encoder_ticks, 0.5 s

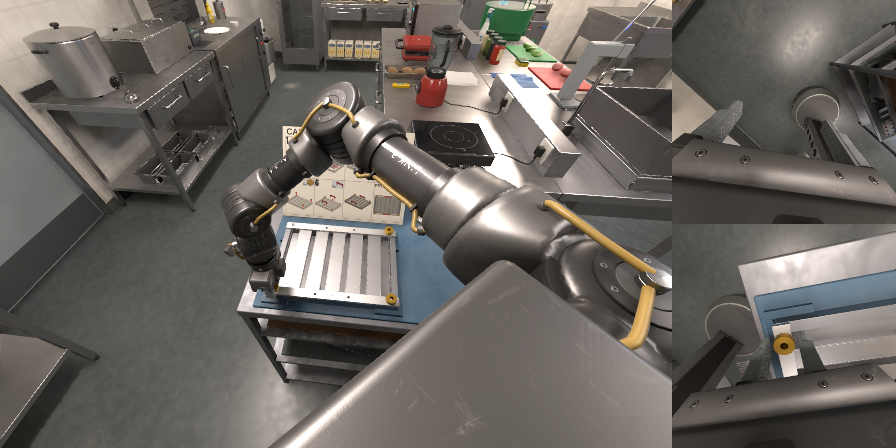R joints 91 9 -125 93 -55 0 -58, 497 -109 64, 0 0 -100, 79 -61 0, 36. L joints -28 125 22 116 -67 23 136, 418 475 325, 0 0 -100, 0 -100 0, 110. Torso joints 906. Base. Head -35 48. Camera 115 -45 700, 55 -38 -74, -57 -82 0
3088,2150,625,3112,1418,2043,1386,36,1729,3470,2303,3367,1289,2306,3593,110,906,0,0,2048,1649,2594

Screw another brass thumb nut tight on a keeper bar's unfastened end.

3097,2145,610,3118,1433,2043,652,36,1732,3472,2299,3367,1291,2308,3592,110,905,0,0,2048,1650,2594
